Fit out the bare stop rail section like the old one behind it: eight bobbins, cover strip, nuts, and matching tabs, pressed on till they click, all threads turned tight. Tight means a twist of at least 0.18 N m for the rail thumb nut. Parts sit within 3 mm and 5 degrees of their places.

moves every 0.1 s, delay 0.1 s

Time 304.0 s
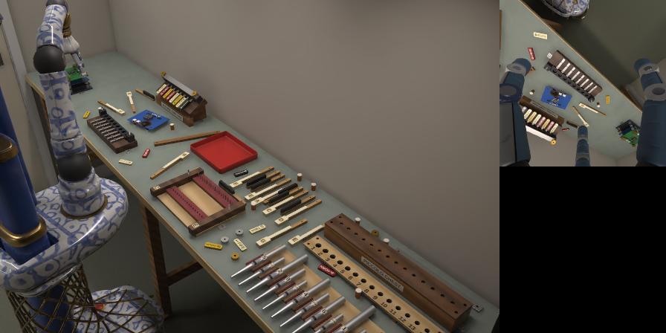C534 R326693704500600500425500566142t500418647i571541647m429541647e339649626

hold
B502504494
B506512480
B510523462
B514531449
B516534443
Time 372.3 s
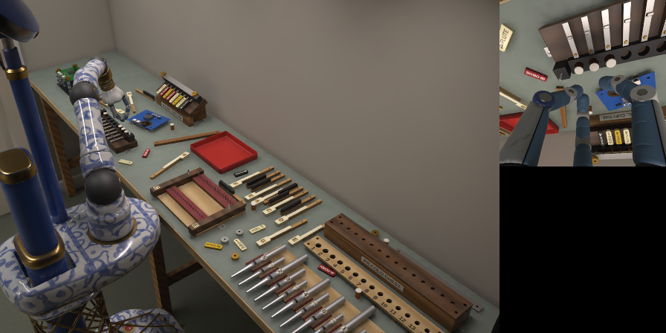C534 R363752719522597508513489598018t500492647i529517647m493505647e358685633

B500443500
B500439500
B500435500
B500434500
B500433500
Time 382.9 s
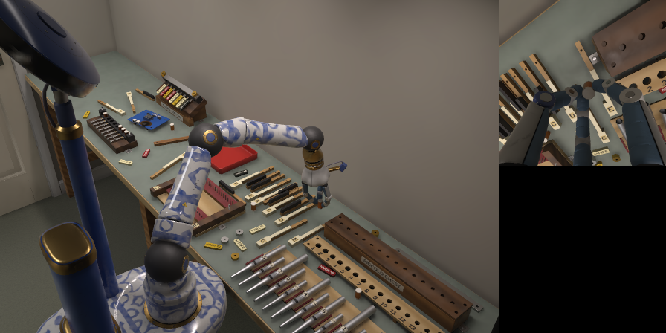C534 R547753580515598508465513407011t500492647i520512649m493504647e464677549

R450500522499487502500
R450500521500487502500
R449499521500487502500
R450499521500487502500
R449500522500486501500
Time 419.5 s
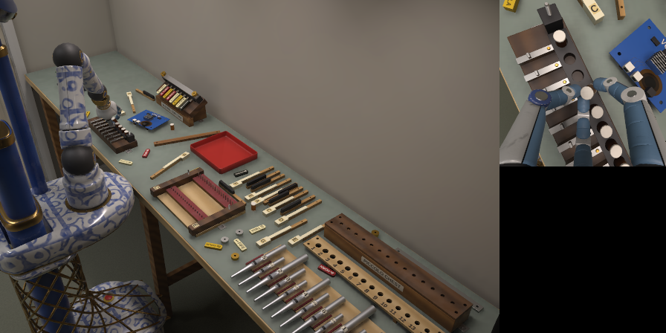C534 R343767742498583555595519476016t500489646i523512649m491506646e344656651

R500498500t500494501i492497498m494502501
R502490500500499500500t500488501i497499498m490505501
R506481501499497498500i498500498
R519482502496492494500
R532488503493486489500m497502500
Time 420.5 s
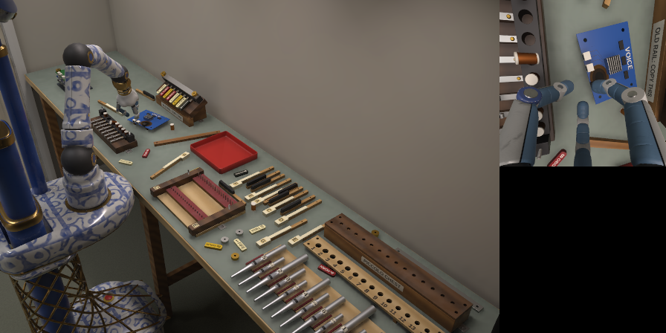C534 R369759744502593537598492516030t500477647i520511647m480512647e352657653

R550502505488475489500
R549502504488476490500
R547503504488477491500
R543504504489478493500
R540506504489480495500
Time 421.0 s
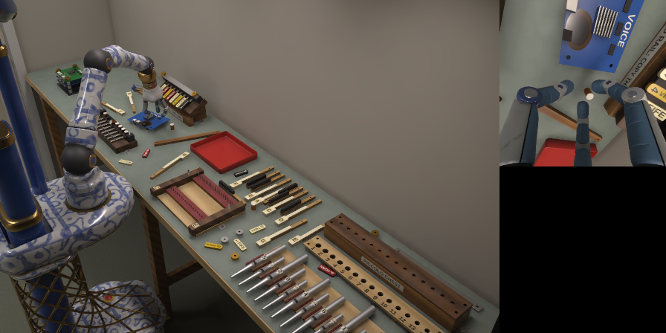C534 R396761745507598516578484561030t500477647i520511647m480512647e364667663

R528509503492486496500
R515511502496492498500
R506507500499497499500
hold
hold
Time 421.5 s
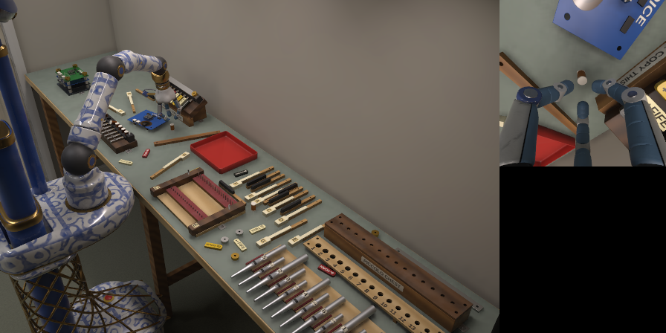C534 R407765745509599507564488576030t500477647i520511647m480512647e372676670

hold
hold
R500511501
R500522501499500499500
R501525502e498511509
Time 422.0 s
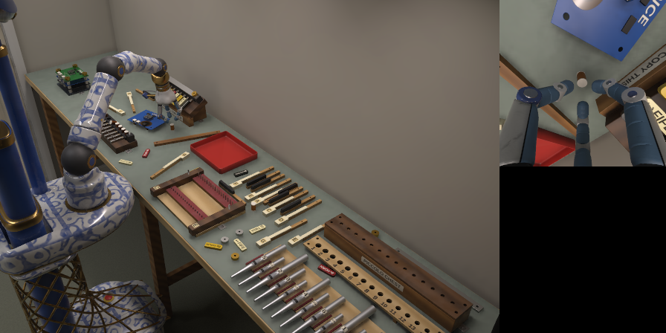C534 R407768746510599507565488575030t500477647i520511647m480512647e372676671

R501521501e499509507
R501512500e500505504
hold
hold
hold
Rt500505500i495497500m505497500
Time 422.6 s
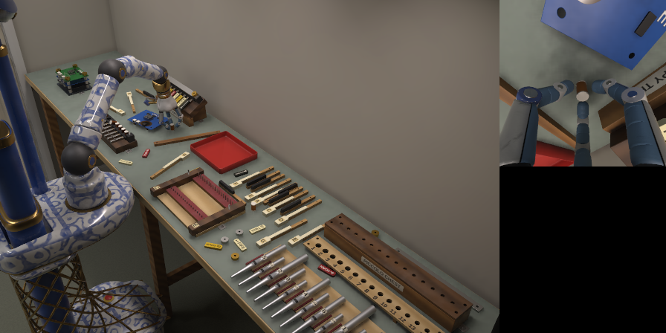C534 R408775746510599507565488575030t500477647i520511647m480512647e371680674

Rm509495500
Rt500505500m504497500
Rt500505500i495497500m505497500
Rt500505500i495497500m503498500
Rt500502499i497498499m504498499
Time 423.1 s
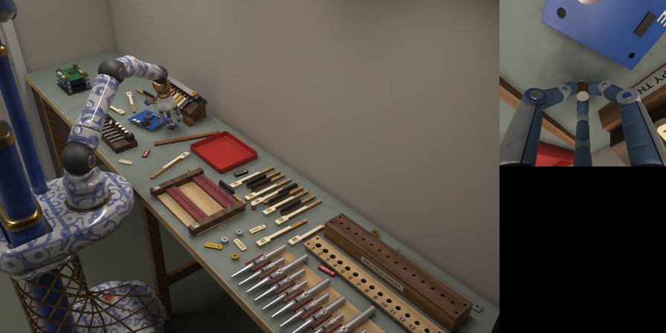C534 R408775746510599507565488575016t500484647i514508647m486508647e371680674

Rt500504497i494496496m508495496
Rt500506496i492495494m510494494
Rt500507497i492496495
hold
hold
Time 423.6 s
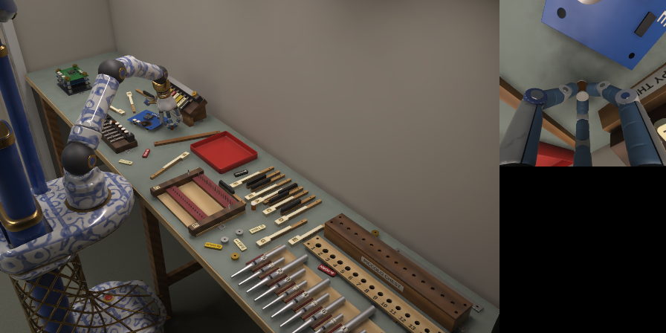C534 R408775746510599507565488575013t500485646i513507646m488507646e371680674

R499488500t500507497i492496496m509495495
R497477500500499500500
R490471500500497500500i491496496m510494495
R481471501500495500500
R470474501500492501500t500508496i491495495m510494494
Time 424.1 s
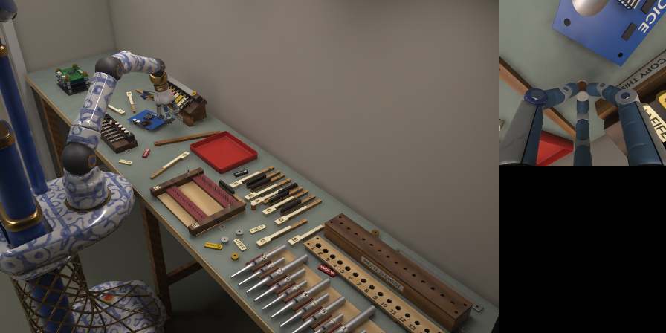C534 R404766746510599507562488577013t500485646i512507646m488507646e370677671

R463480501500490501500
R456486501500488500500m511494494
R452492501499487500500
R450495502499487500500i490495495
R449498502500486501500t500508496m511493493
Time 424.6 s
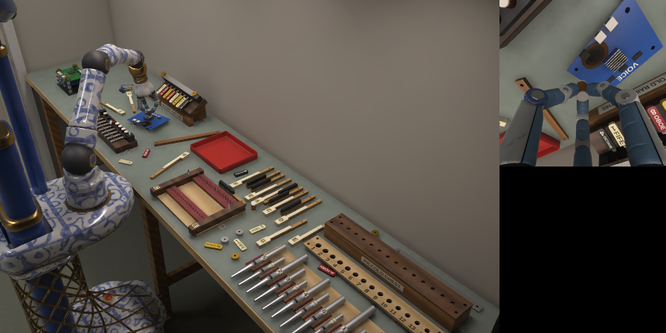C534 R381757747508599509544488589012t500485646i512507646m488507646e361669667

R448499501500486501500
R450500501500487501500
R452501501500487501500
R454502501500487500500
R460503501500489500500
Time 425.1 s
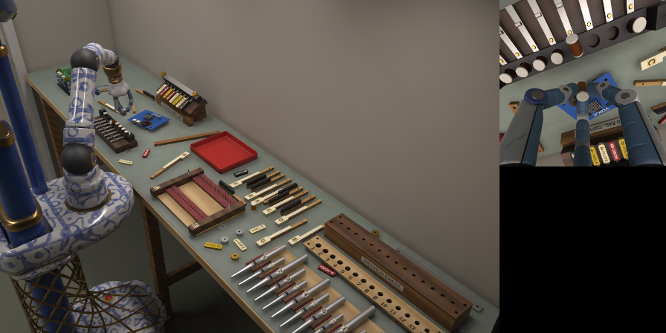C534 R354757749505599511520488597012t500485646i512507646m488507646e352667666

R464506501500490501500
R477510501500494501500
R488513501500497500500
R496510500
hold
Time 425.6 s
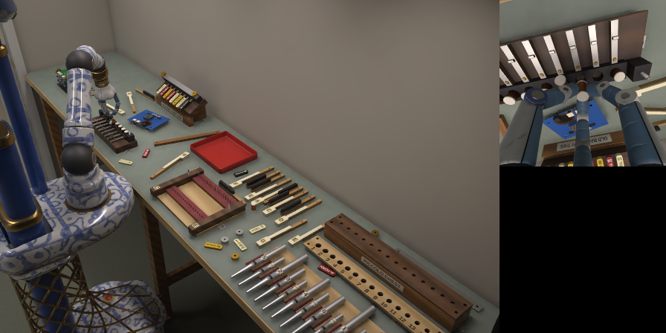C534 R340762750504599511508489599012t500485646i512507646m488507646e347669668

hold
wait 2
R500500500
R500502499
R500504499
R500504500
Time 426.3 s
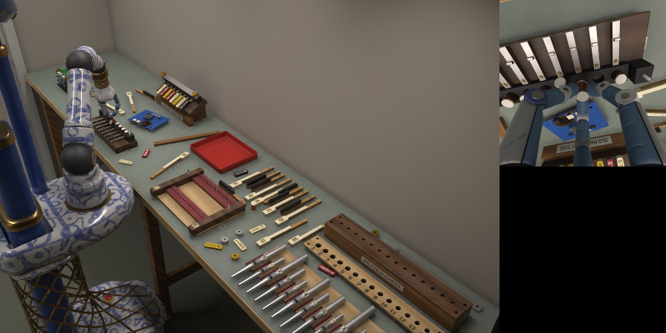C534 R340763749503599511508489599012t500485646i512507646m488507646e347669668

R500505500
R500505500
R500504499
R500504499
R500505500
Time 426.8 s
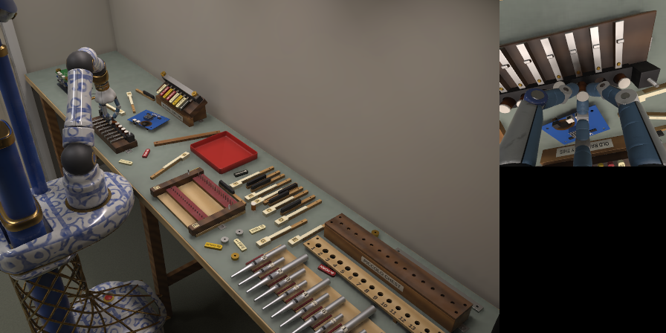C534 R340766749503599511508489599012t500485646i512507646m488507646e347670669

R500505500
R500503500
Ri490494495
hold
hold
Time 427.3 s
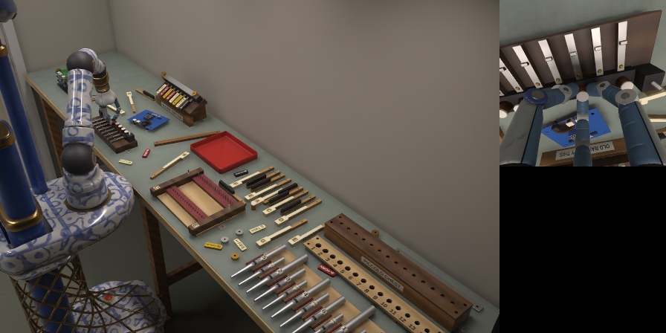C534 R340768749503599511508489599012t500485646i512507646m488507646e347671670

Rt500504498i495497497m506496497
Rt500501500i499500500m501500500
Rt500499500i501501500m499500500
Rt500498500i501501500m499501500
Rt500497500i502501499m498501499
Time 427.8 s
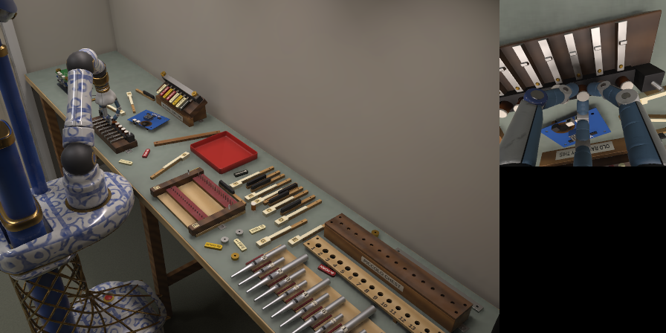C534 R340768750503599511508489599015t500485646i514508646m487508647e347671670

hold
hold
Rt500498500
Rt500498500
hold
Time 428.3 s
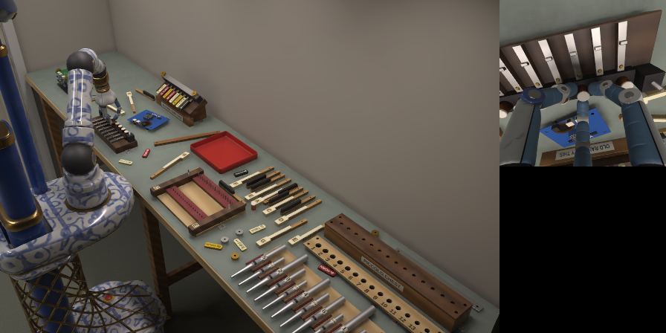C534 R340768749503599511508489599019t500483645i515509645m485509646e347671670

Rt500498501
hold
hold
R501489499
R503478497
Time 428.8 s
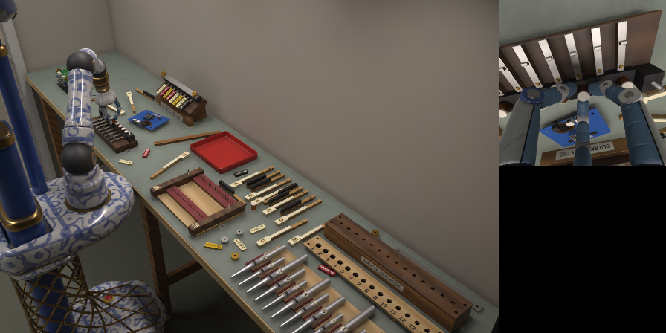C534 R340767749503599511508489599020t500481646i515509645m485509646e347671670

R510473491t500501500m499500500
R518475484t500501500i501500501m498501501
R526480477t500500501i501501501
R531487472499501500500
R535491468
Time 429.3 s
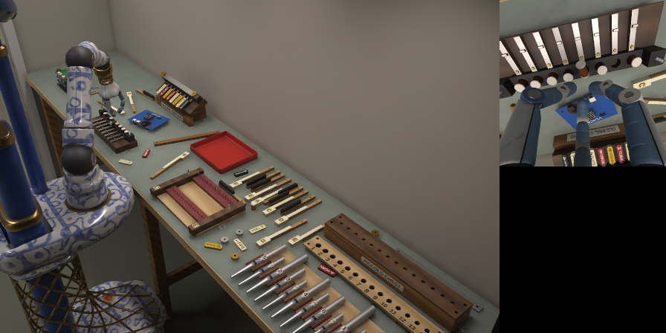C534 R349755741503599512508488599021t500481647i516509646m484509646e350663660

R537494466499501500500i501500500
R538497465499501501500
R539499464498501501500
R540500464
R540500464
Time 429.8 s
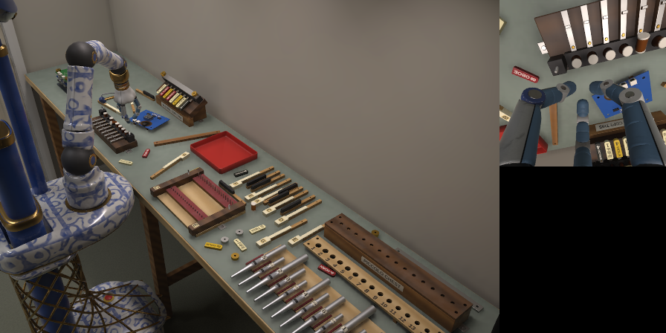C534 R370753721502599510510490599022t500481647i517510646m483510647e357653645

R540500464498501500500
R540500463
R541500464498501500500
R541499464
R540500463499501500500
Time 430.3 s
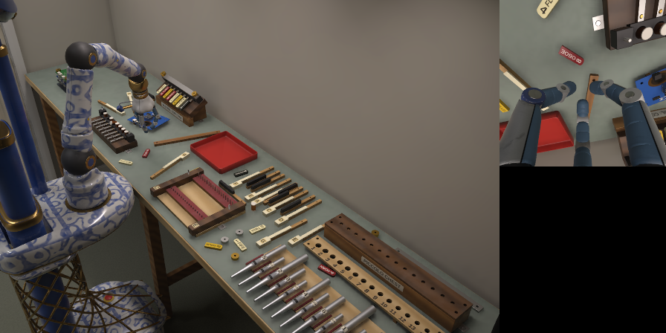C534 R392753701502600508511491599022t500481647i517510646m483510647e361649633

R540500463498501500500
R540500464
R540500465499501500500
R540500463
R540500463498501499500
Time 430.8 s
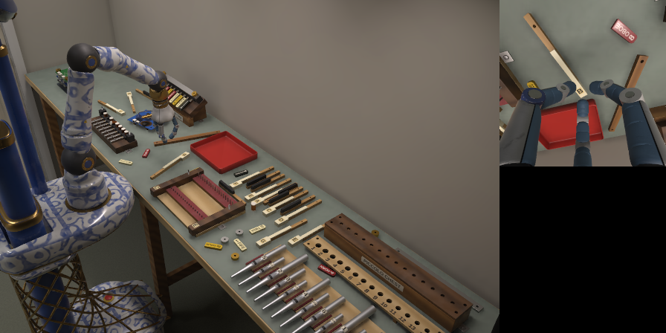C534 R414753680501600507513493599022t500481647i517510646m483510647e365648626

R540500464
R540500464499501500500
R541500463499501500500
R541500463498501500500e516505503
R540500464
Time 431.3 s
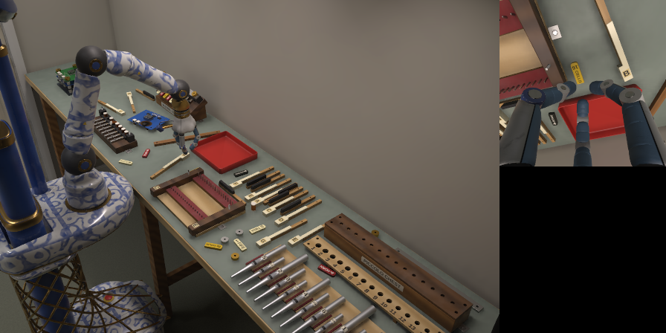C534 R436753659501600506514494599022t500481647i517510646m483510647e372649624

R541500464499501500500
R541501463499501500500
R540501463498501499500
R540500463
R540500463499501500500
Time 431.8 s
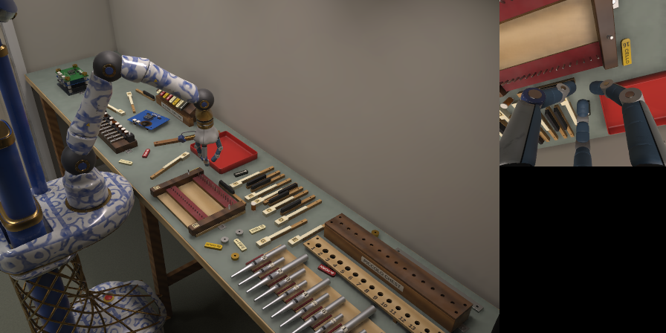C534 R457754639500600503515497599022t500481647i517510646m483510647e384654624

R541500463
R540501465499501499500
R539501465499501499500
R538502465499501500500
R536505467499501500500
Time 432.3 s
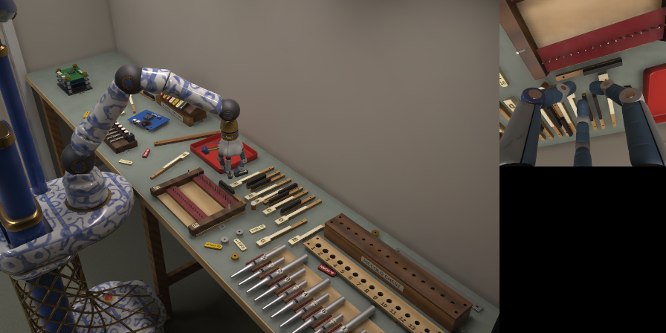C534 R479754618500600502517498599022t500481647i517510646m483510647e401663620

R534508469499501499500
R531512472
R527516476
R517519485
R507519493
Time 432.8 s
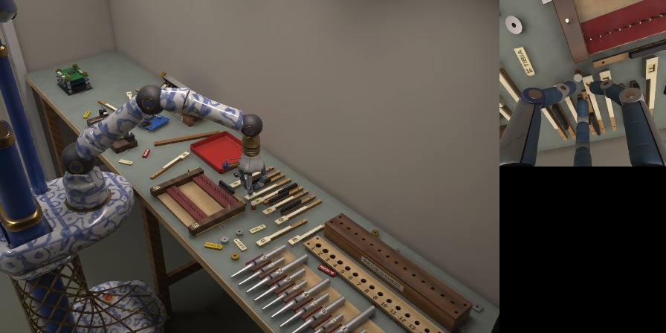C534 R495760603499600501518499598022t500481647i517510646m483510647e417677613

R502512498
hold
hold
hold
hold
R499511501499501500500t500497499i502501500m498501500
